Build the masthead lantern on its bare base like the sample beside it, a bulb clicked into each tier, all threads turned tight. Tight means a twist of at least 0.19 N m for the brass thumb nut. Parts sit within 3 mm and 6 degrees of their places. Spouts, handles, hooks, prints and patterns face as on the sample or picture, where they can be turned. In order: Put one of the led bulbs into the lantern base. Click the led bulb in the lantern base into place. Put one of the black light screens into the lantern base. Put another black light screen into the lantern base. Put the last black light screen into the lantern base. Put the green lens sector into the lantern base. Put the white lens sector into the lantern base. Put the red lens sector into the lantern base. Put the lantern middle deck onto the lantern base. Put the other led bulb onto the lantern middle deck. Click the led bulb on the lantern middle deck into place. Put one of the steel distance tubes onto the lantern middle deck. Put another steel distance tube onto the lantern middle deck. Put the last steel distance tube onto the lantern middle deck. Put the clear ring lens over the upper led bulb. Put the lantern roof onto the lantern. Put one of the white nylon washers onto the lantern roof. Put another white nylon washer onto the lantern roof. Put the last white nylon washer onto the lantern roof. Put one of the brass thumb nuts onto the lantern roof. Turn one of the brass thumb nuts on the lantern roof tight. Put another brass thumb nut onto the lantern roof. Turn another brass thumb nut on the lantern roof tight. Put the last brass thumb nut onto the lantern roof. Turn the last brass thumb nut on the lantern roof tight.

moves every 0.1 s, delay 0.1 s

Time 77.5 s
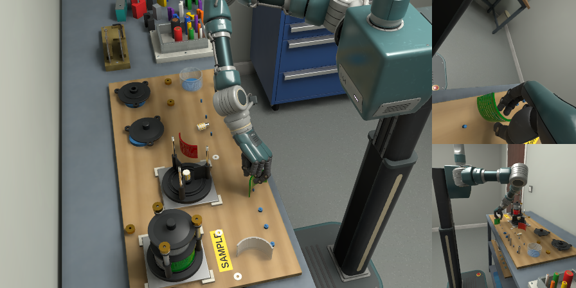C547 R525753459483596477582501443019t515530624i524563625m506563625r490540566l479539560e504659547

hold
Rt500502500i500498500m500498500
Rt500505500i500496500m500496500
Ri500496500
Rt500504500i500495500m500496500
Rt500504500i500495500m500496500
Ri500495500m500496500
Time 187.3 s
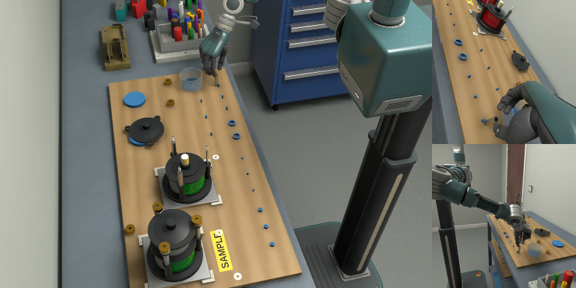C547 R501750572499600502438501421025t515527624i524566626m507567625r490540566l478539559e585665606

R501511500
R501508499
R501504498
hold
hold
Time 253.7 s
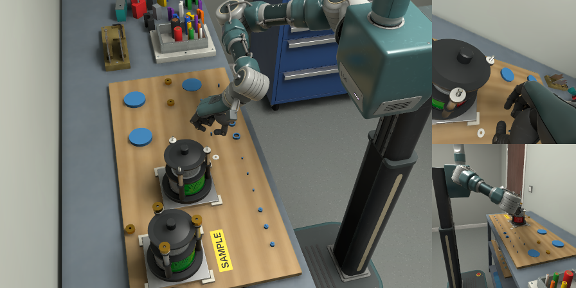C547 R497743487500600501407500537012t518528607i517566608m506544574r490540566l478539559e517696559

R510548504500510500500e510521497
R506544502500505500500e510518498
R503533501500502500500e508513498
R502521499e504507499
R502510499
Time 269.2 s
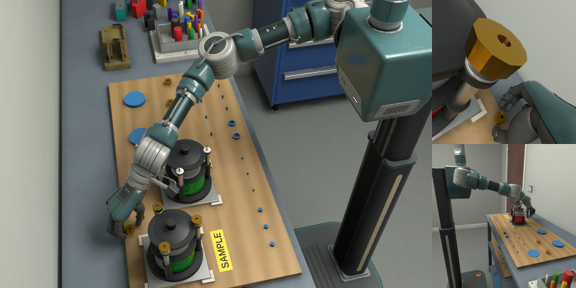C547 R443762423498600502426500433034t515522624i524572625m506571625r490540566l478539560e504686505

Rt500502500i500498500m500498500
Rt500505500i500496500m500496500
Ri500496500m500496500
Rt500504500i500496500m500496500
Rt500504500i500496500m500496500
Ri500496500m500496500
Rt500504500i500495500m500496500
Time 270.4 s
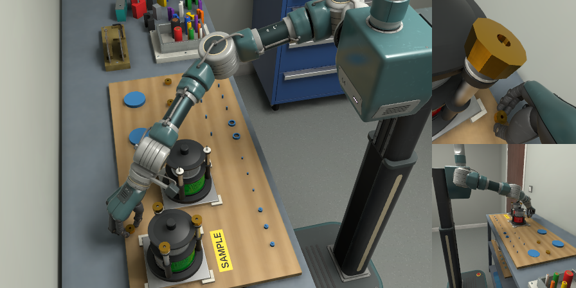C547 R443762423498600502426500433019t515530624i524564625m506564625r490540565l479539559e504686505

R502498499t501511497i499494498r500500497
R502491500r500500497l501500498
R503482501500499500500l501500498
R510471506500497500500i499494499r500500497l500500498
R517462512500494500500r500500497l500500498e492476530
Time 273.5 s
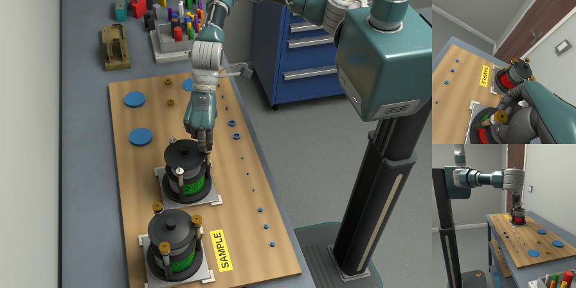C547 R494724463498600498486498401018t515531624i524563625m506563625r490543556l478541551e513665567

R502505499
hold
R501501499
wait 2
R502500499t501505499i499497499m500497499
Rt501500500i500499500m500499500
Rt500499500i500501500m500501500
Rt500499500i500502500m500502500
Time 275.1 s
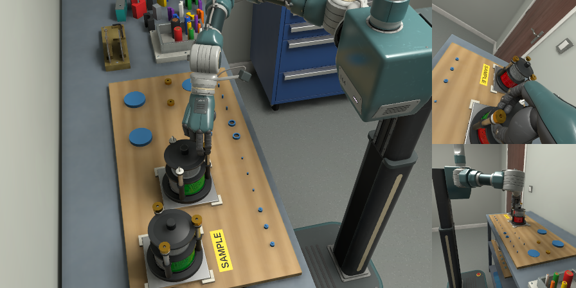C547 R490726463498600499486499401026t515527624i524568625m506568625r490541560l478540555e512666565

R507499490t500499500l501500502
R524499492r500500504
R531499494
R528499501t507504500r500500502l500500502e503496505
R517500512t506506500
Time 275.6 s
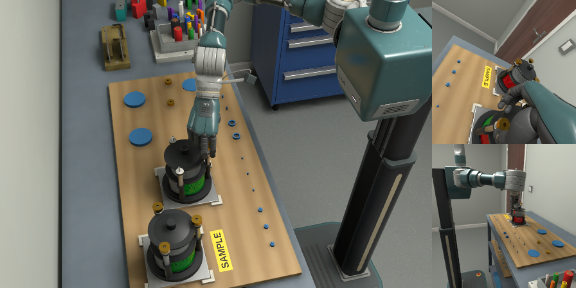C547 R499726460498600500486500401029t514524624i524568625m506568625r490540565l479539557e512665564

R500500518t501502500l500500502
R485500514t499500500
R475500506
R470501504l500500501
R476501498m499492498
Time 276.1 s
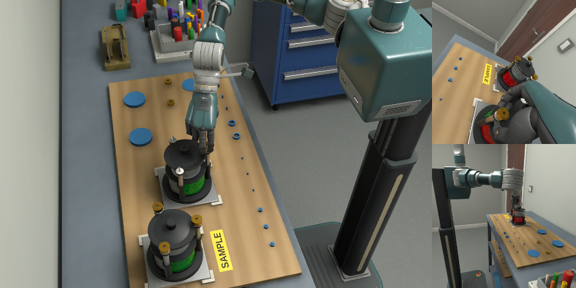C547 R492726466499600500486500401032t515525624i525574626m507570626r490540566l478539559e514665568

R486500486i498494499m500498499
R503499479
R518499484i500499500m500501500
R527499492e500497500
R531500496e501496501
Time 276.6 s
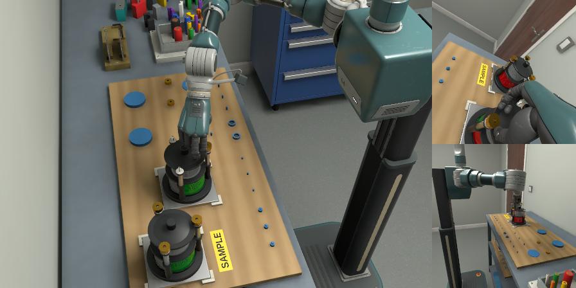C547 R493726460498600500486500401032t509521624i524568625m506568625r490540566l478539559e511665563

R528500502t507505500
R517500513t506507500
R500500519t502502500
R484500513t500501500
R475500506t499499500
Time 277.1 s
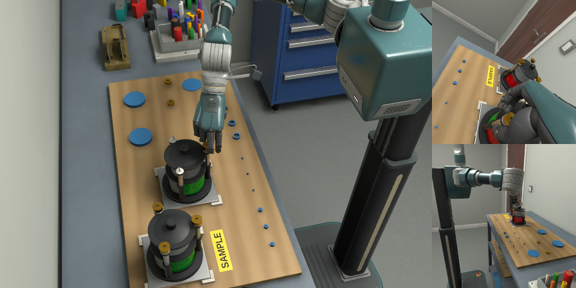C547 R498725465498600500486499401030t516526624i524568625m508573626r490540566l478539559e514664569

R469501504
R476501498m499492499
R486500486m500497500
R503499480i499497499m500499500e489496482
R518499484m500501500
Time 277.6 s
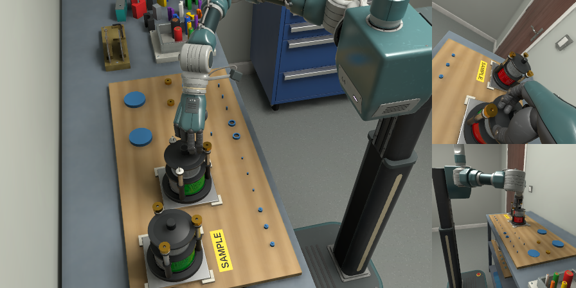C547 R488726463499600500486500401028t515525624i524568626m506567625r490540566l478539559e512665565

R527499492
R530500496i500501500
R527500502t507506500
R517500513t505507499
R500500518t501502500
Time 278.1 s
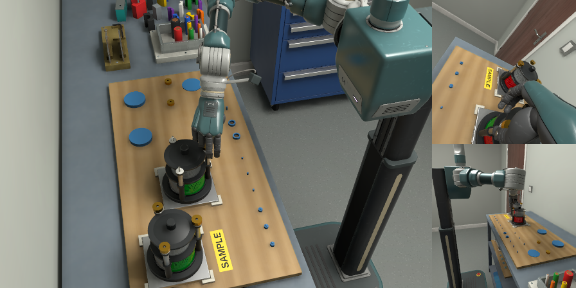C547 R500726462498600500486500401028t516525624i523568625m506568625r490540566l478539559e513664566

R485500513
R475500506t499499500
R470501504
R476501498i500499500m499493498e495497493
R486500486i499494499
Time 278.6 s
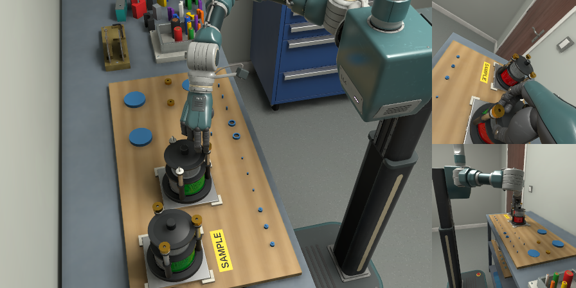C547 R489726466499600500486500401029t515525624i524571625m506568625r490540566l478539559e514664567

R502499480m500499500
R518499484i500499500m500501500
R527499492
R531499496m500501500
R528500502t507505500
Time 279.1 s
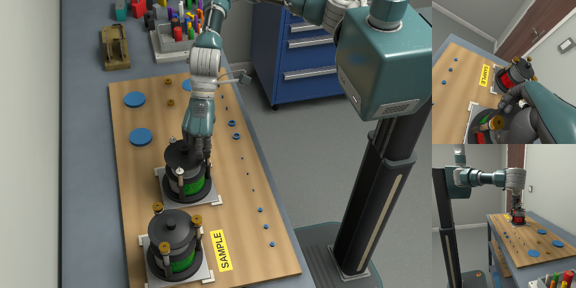C547 R496726460498600500486500401033t511520625i524568625m506568625r490540566l478539559e511663563

R516500513t506507499
R499500518t501502500
R485500513
R475500506
R470501504m499494499e498498498
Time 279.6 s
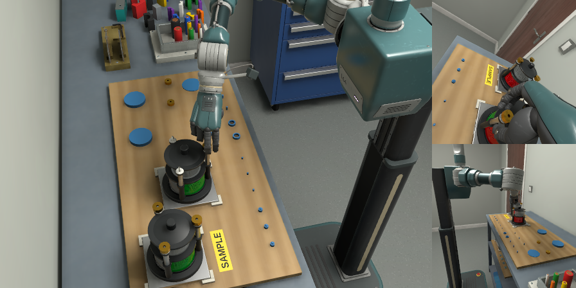C547 R495726465498600500486500401031t516526624i524569625m507574626r490540566l478539559e514664568

R476501498m499492499
R486500486m500497500
R502499480m500501500
R518499484m500501500
R528499492m500501500
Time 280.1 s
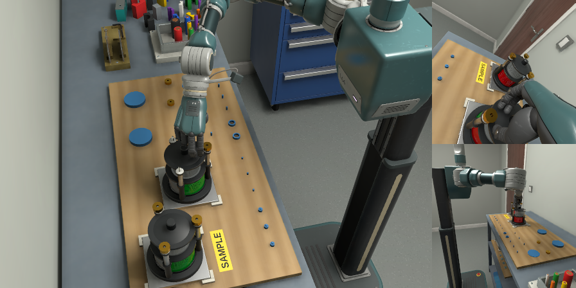C547 R490726460498600500486500401029t513525624i524568625m506568625r490540566l478539559e511663563

R531499496
R527499502t507505500
R516500512t506506499e509498516
R500501518t501502500
R485500513t499500500
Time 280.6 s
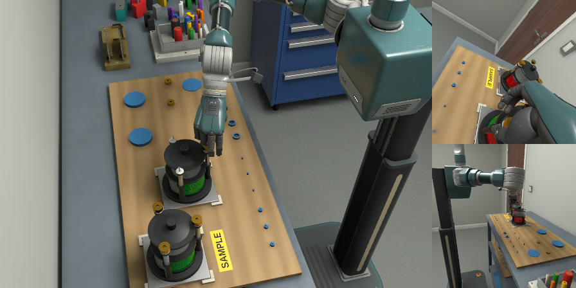C547 R500726463498600500486500401027t516526624i524568625m506568625r490540566l478539559e513663566

R475500506
R470500504
R476501498m499493498
R486501486
R502499480m500499500
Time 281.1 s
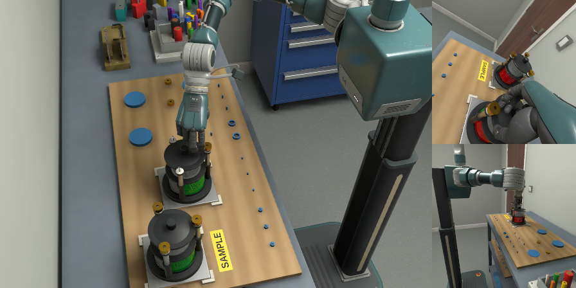C547 R488726465499600500486500401028t515526624i524569625m506568625r490540566l478539559e513664567

R518499484m500501500e494496492
R527499492e499496499
R531499496e501496501
R527500499t508505500e502498503
R514499504t507507499e505502508
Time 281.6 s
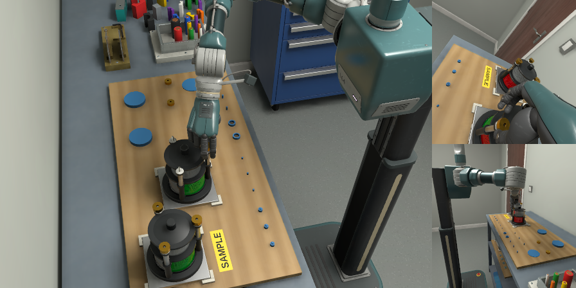C547 R499726460498600500486500401030t514524625i524568625m506569625r490540566l478539559e511662563

R503500508t502502500e506501510
R500500506e504502506
Rt499499500e502501504
hold
hold
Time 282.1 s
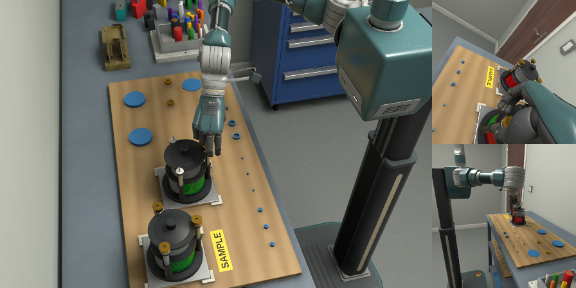C547 R499726462498600500486500401028t516525624i524568625m506569625r490540566l478539559e513662566

hold
R501500499
R501501499
R501501499
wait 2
R503499505
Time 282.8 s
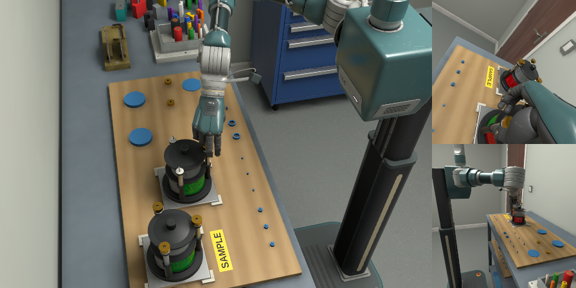C547 R499726462498600500486500401028t516525624i524568625m506569625r490540566l478539559e513663566

R503499510
R493499509
R481500505
R472501504m500496499
R471501503m499492499
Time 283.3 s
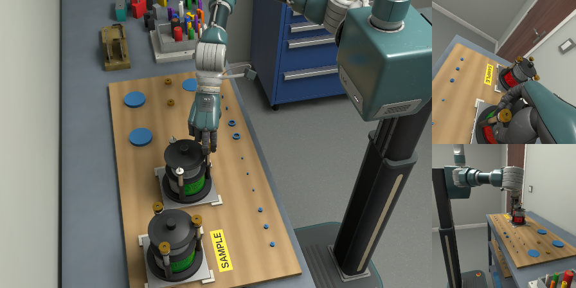C547 R493726465499600500486500401032t516525624i525572626m507572626r490540566l478539559e514663568

R480500492e493499488
R493500481i499494499m500499500e488497480
R510499481i500499500m500501500
R524499489
R530499495
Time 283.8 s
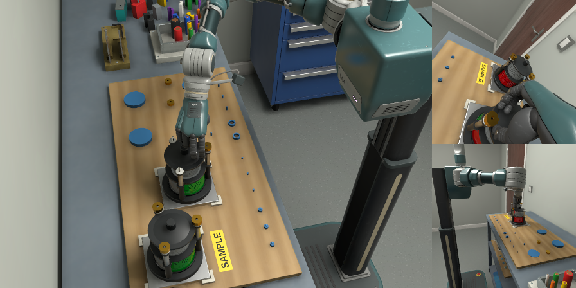C547 R491726460498600500486500401030t510523624i524568625m506568625r490540566l478539559e511662563

R531499498t505503500
R522499507t507507500
R508500517t502504500
R492501517t500501500
R479501509
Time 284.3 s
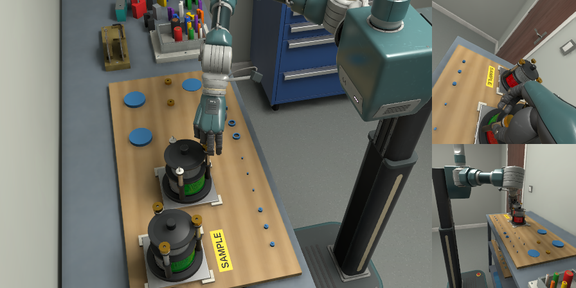C547 R499726465498600500486500401029t516526624i524568625m507571626r490540566l478539559e514663568

R471500504
R471500502m499493498
R481500492m500495499
R494500481i498495499m500499500
R511499481i499499500
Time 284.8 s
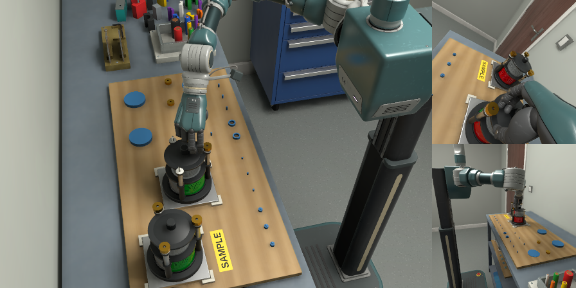C547 R488727463499600500486500401027t515526624i524568625m506567625r490540566l478539559e511664564

R523499489m500501500
R529499495e501492501
R531500498e501491501
R523499506t508506500
R509500517t503504500
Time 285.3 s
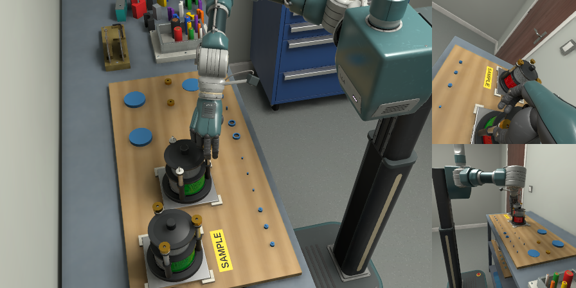C547 R500726461498600500486500401029t515525625i523568626m506568625r490540566l478539559e512661564

R492501517t501501500
R479500510t499500500
R471500504
R471501502m498493499
R480500492m499495499
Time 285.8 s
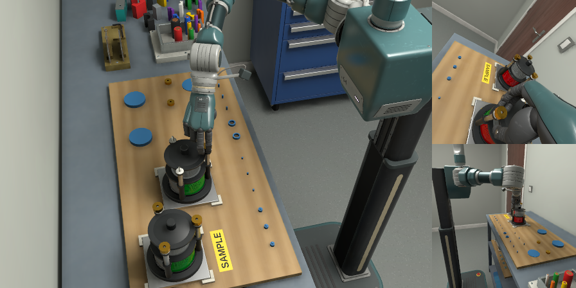C547 R490727466498600500486500401030t515526625i524572626m506569625r490540566l478539559e514662567

R494500481i500495499m500499500
R511499481
R523499489i501500500e498496496
R529499495i500501500e501496502
R531499498e502496504
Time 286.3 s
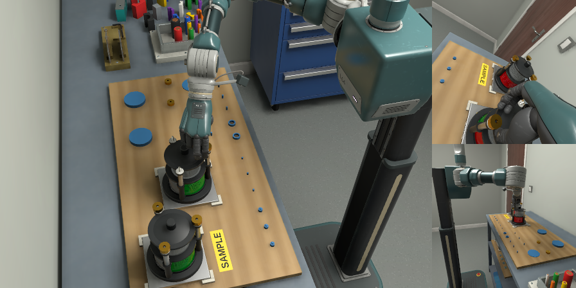C547 R494727460498600500486500401033t509520625i524568625m506568625r490540566l478539559e511661563

R523499507t508507499
R509500517
R492501517t501501500
R479500509t499499500
R471500504
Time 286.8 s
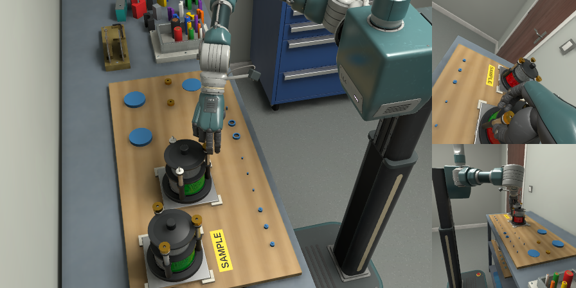C547 R498726465498600500486499401030t516526624i524569625m507573627r490540566l478539559e514661568

R471501502m499493498
R480500492i499496499m499495498
R494500481i499494499m500499499
R511499481i500498500e492497486
R523499489e498496496
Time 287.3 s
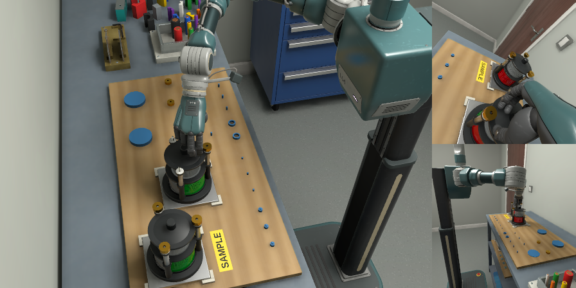C547 R489727461499600500486500401027t515525624i524567625m506568625r490540566l478539559e511661562

R529499495i500501500e501495502
R531500498t505503500m500501501e502499504
R523500507t508507500e507501512
R509500517e512501520
R491499517t500501500
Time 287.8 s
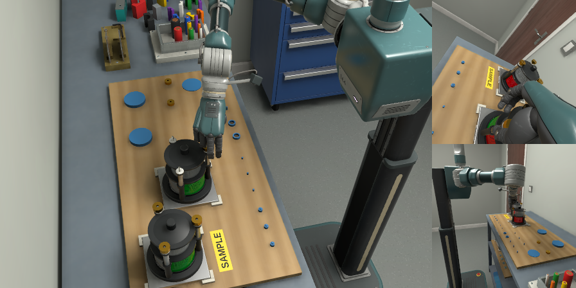C547 R500727463498600500486500401028t516526624i524568625m506569626r490540566l478539559e513660567

R479500509
R471501504m499497499
R472501503m498492498
R482500498m499494498
R497500491i499494499m500499499
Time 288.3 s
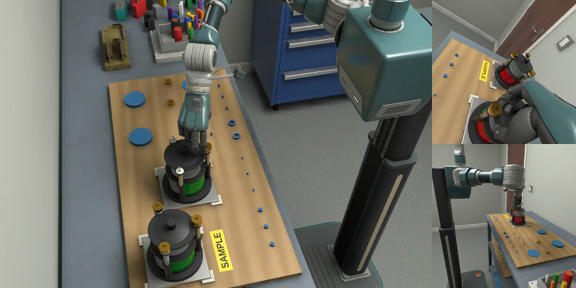C547 R488727466499600500486500401028t515526624i524570625m506567625r490540566l478539559e513661567

R512499489i500498500m500501500
R521500492500498501500
R517500496500489500500
R507500499500478500500
R500500499500468500500e495521491
